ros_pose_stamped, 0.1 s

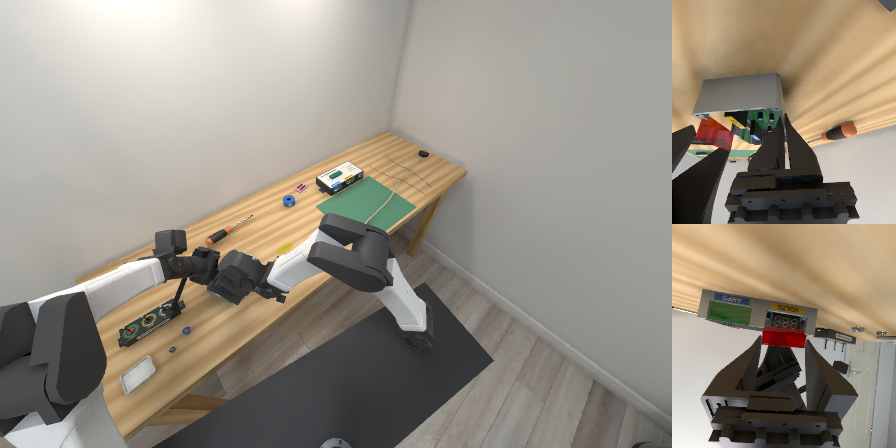R 439 83 58, 65 53 -54, -67 74 -7, 59. L 512 134 33, 38 -42 -82, 75 66 0, 2. Camera 22 -38 703, 57 -32 -76, -49 -87 0
right_pose: {position: {x: 0.4393, y: 0.0827, z: 0.0576}, orientation: {x: -0.329, y: 0.812, z: 0.143, w: 0.459}}
right_gripper: {position: 0.0589}
left_pose: {position: {x: 0.5116, y: 0.1340, z: 0.0327}, orientation: {x: 0.391, y: 0.871, z: -0.122, w: 0.271}}
left_gripper: {position: 0.0020}

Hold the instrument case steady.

right_pose: {position: {x: 0.4399, y: 0.0821, z: 0.0530}, orientation: {x: -0.320, y: 0.817, z: 0.160, w: 0.451}}
right_gripper: {position: 0.0553}
left_pose: {position: {x: 0.5116, y: 0.1342, z: 0.0328}, orientation: {x: 0.391, y: 0.871, z: -0.123, w: 0.271}}
left_gripper: {position: 0.0000}
